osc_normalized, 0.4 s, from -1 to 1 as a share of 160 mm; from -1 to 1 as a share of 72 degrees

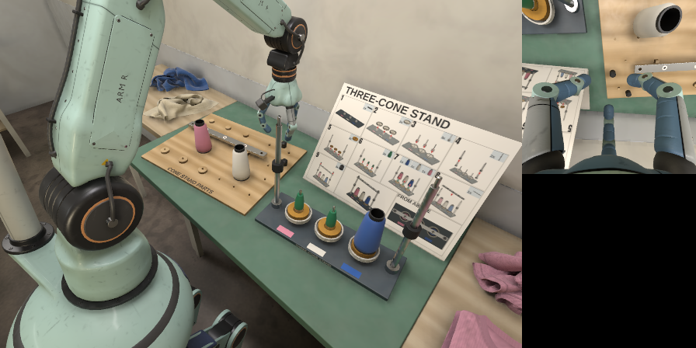R 454 -75 949, 1 0 -100, 59 81 0, 60, tips 0 -38 146, 33 19 146, -33 19 147. Base. Camera -157 -409 1397, 62 42 -66, 55 -84 -1

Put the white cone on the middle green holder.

[-0.353, 0.404, -0.068, -0.004, 0.002, 0.011, 0.16, 0.000, 0.000, 0.000, 0.000, 0.000, 0.000, 0.000, 0.000, 0.000, 0.000, 0.000, 0.000]
